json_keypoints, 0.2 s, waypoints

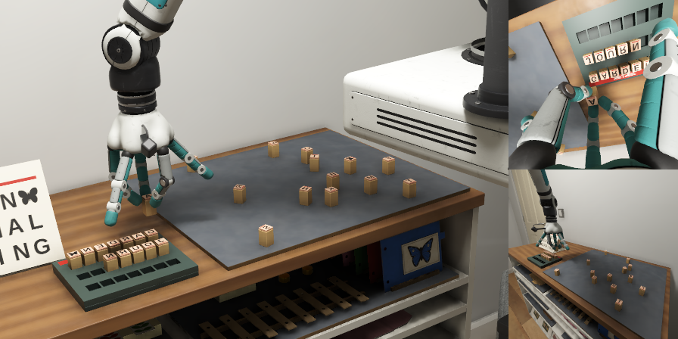R 525 312 947, 0 -1 -100, 97 26 0, 18, tips 0 -16 147, 109 -35 133, 10 14 146, -10 14 147, -109 -36 133. Base. Camera -535 853 1444, 76 -54 -36, -59 -80 -4
{"arm": {"points": [524.8, 312.9, 1067.3, 507.1, 307.2, 947.2, 543.4, 316.8, 947.3], "thumb": [0.0, -16.2, 146.6], "index": [109.0, -35.5, 132.6], "middle": [9.9, 13.6, 146.4], "ring": [-10.1, 14.1, 146.8], "little": [-108.7, -35.5, 133.0]}, "base": [0.0, 0.0, 0.000]}

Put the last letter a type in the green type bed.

{"arm": {"points": [505.4, 372.8, 1065.1, 488.8, 367.2, 945.1, 522.2, 378.3, 945.1], "thumb": [0.0, -15.0, 146.0], "index": [109.5, -35.5, 132.3], "middle": [9.2, 13.1, 146.0], "ring": [-8.8, 13.0, 146.0], "little": [-111.2, -36.4, 130.5]}}
